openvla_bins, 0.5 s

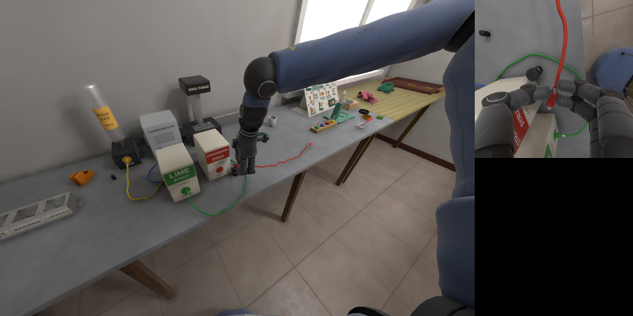R 14 35 651, -12 65 75, 27 75 -60, 7, tips 0 -16 158, 15 14 160, -15 14 161. Base. Head -5 40. Camera 567, 0 -76 -65

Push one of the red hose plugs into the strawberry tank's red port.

95 145 127 140 178 170 0 128 128 128 128 128 128 128 128 128 128 128 128 128 128
